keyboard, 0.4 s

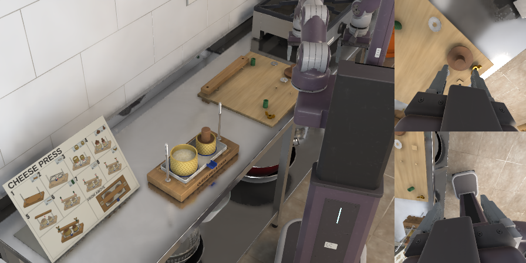R 604 1062 1704, 0 100 0, 96 0 -27, 94. L 463 1255 2040, 0 100 0, 100 0 -10, 56. Base. Camera 1361, 0 64 77, 100 0 0

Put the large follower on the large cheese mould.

L> a2 f32
